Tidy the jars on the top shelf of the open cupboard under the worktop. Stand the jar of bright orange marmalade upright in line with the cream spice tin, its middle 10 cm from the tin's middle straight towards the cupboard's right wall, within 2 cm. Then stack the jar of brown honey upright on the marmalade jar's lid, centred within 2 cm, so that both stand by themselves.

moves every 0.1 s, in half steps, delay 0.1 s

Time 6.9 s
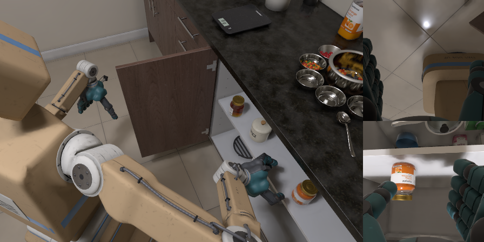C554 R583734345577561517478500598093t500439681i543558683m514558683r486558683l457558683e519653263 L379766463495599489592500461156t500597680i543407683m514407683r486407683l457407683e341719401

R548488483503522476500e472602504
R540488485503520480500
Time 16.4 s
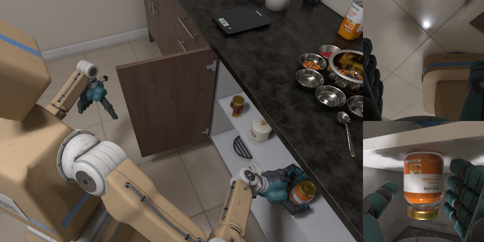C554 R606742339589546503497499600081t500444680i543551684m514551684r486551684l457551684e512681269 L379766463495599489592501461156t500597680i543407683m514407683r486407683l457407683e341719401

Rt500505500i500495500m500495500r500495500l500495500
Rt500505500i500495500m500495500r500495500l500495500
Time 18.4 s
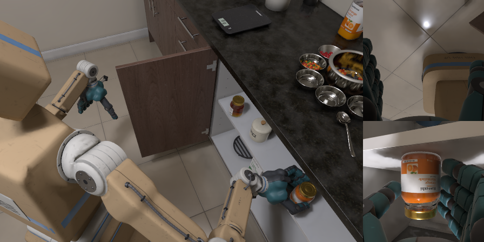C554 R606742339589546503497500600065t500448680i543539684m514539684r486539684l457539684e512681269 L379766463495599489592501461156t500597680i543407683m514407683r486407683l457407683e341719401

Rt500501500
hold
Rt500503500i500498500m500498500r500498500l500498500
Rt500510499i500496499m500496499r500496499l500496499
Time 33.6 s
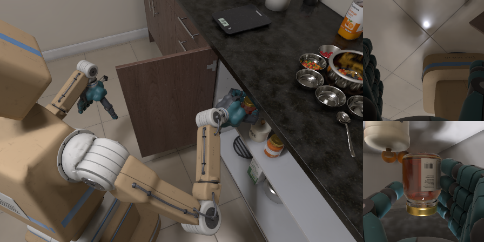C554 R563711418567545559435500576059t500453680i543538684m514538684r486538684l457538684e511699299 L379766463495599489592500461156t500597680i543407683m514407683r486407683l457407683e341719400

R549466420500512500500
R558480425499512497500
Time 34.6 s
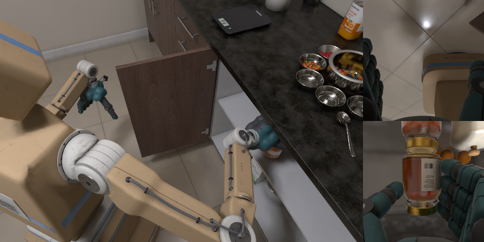C554 R591715391576546547447500585059t500453680i543538684m514538684r486538684l457538684e522672280 L379766463495599489592501461156t500597680i543407683m514407683r486407683l457407683e341719401

R496506500
R498500496500500500500
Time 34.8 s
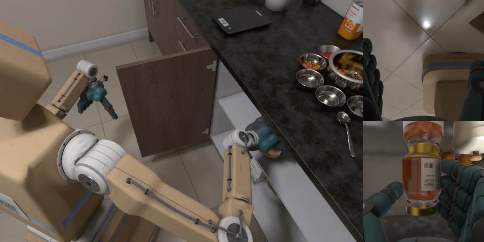C554 R590716391576545547448500585059t500453680i543538684m514538684r486538684l457538684e521675280 L379766463495599489592501461156t500597680i543407683m514407683r486407683l457407683e341719401

hold
hold
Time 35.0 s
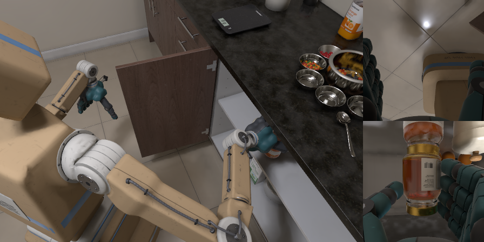C554 R590716391576545547447500585059t500453680i543538684m514538684r486538684l457538684e521674280 L379767462495599489592501461156t500597680i543407683m514407683r486407683l457407683e341719401

R499500497t500512499i500495499m500494499r500494499l500495499
Rt500504500i500498500m500498500r500498500l500498500
Rt500499500i500501500m500501500r500501500l500501500
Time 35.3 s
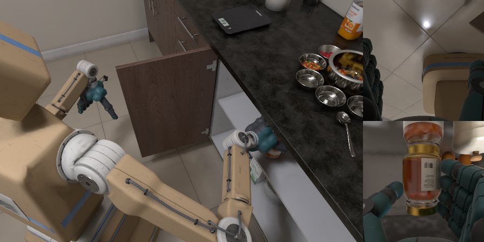C554 R590716391576545547447500585060t500452680i543538684m514538684r486538684l457538684e521675280 L379767463495599489592501461156t500597680i543407683m514407683r486407683l457407683e341719401

Rt500499500i500502500m500502500r500502500l500502500
Rt500499500i500502500m500502500r500502500l500502500
Rt500498500i500503500m500503500r500503500l500502500
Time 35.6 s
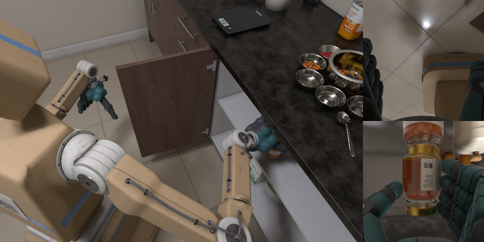C554 R590716391576545547447500585064t500451680i543540684m514540684r486540684l457540684e521675280 L379767463495599489592501461156t500597680i543407683m514407683r486407683l457407683e341719401

Rt500494500i500507500m500507500r500507500l500507500
R498496499t500488500i500514500m500514500r500516500l500514500
Rt500486500i500515500m500515500r500517500l500515500
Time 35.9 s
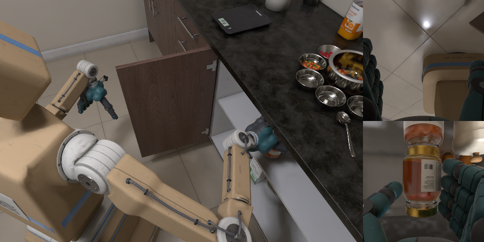C554 R590717391576545547447500585070t500448680i543544684m514544684r486544684l457544684e521675280 L379766463495599489592501461156t500597680i543407683m514407683r486407683l457407683e341719401

Rt500492500r500511500
Rt500497500
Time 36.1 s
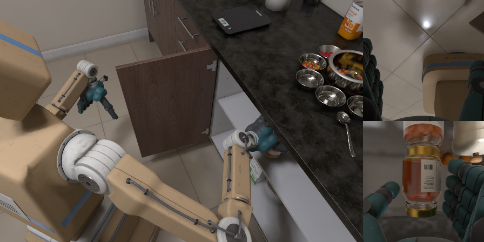C554 R590717391576546547447500585088t500441680i543554684m514554684r486554684l457554684e521675280 L379766463495599489592501461156t500597680i543407683m514407683r486407683l457407683e341719401

hold
R497494498t500501500
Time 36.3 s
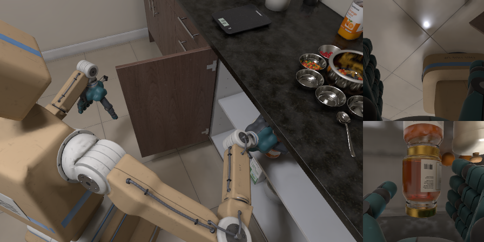C554 R590717391576546547447500585091t500439680i543557684m514557684r486557684l457557684e521675280 L379766463495599489592501461156t500597680i543407683m514407683r486407683l457407683e341719401

R486494489500502500500
R470494479500504500500
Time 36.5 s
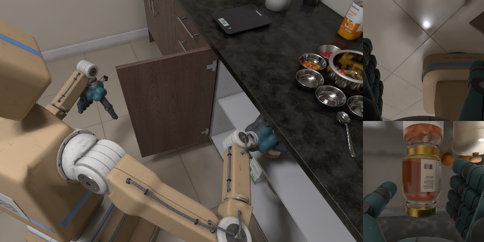C554 R589717390576546546448500585091t500439680i543557684m514557684r486557684l457557684e521674279 L379767463495599489592501461156t500597680i543407683m514407683r486407683l457407683e341719401

R452494468501506498500
R441494459501508498500
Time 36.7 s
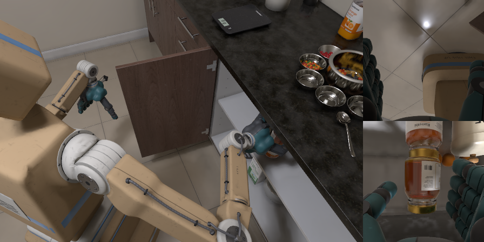C554 R584716387577545545450500586091t500440680i543557684m514557684r486557684l457557684e520673276 L379766463495599489592501461156t500597680i543407683m514407683r486407683l457407683e341719401

R433494456500508500500
R429494459
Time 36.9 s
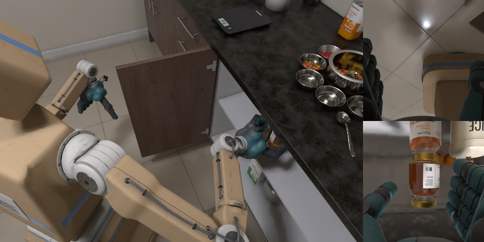C554 R577716382578545543452500588091t500440680i543557684m514557684r486557684l457557684e519671272 L379766462495599489592501461156t500597680i543407683m514407683r486407683l457407683e341719401

R438496464
R448496470500502500500
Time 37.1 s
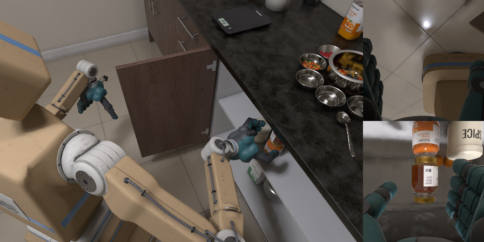C554 R570716378578545542453500588091t500440680i543557684m514557684r486557684l457557684e518670269 L378766463495599489592501461156t500597680i543407683m514407683r486407683l457407683e341719401

R462496479
R472496485
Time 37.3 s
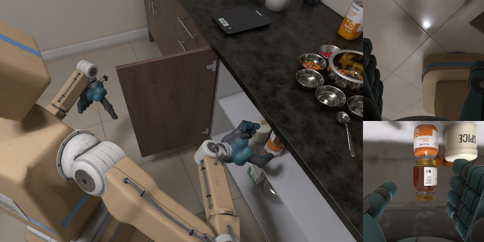C554 R565716376579545542453499588091t500440680i543557684m514557684r486557684l457557684e516670267 L379766463495599489592501461156t500597680i543407683m514407683r486407683l457407683e341719401

R486496492
hold
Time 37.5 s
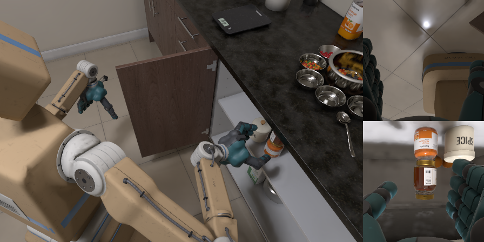C554 R564716375579545542453499588091t500440680i543557684m514557684r486557684l457557684e516670266 L379766463495599489592501461156t500597680i543407683m514407683r486407683l457407683e341719401

hold
hold
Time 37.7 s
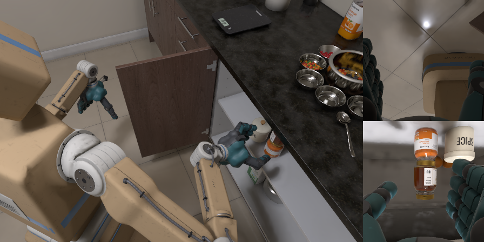C554 R564716375579545542453499588091t500440680i543557684m514557684r486557684l457557684e516670266 L379766463495599489592501461156t500597680i543407683m514407683r486407683l457407683e341719401

hold
hold
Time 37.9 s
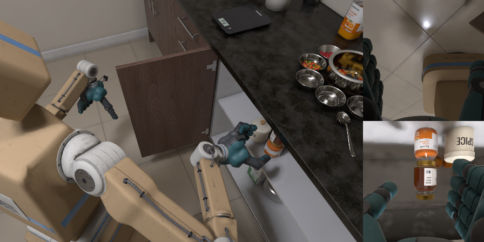C554 R564716375579546542453499588091t500440680i543557684m514557684r486557684l457557684e516670266 L379766463495599489592501461156t500597680i543407683m514407683r486407683l457407683e341719401

hold
hold
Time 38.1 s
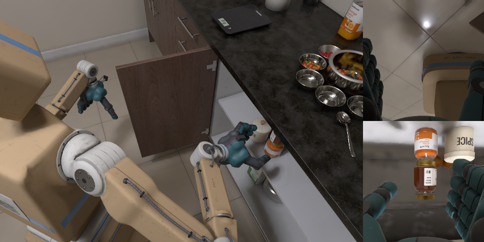C554 R564716375579546542453499588091t500440680i543557684m514557684r486557684l457557684e516670266 L379766463495599489592501461156t500597680i543407683m514407683r486407683l457407683e341719401

hold
hold
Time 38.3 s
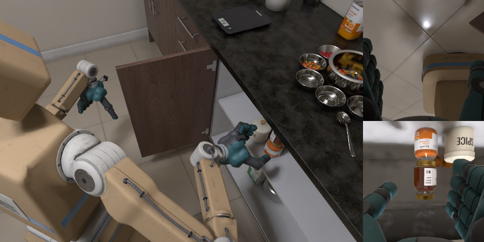C554 R564716375579546542453499588091t500440680i543557684m514557684r486557684l457557684e516670266 L379766463495599489592501461156t500597680i543407683m514407683r486407683l457407683e341719401

done
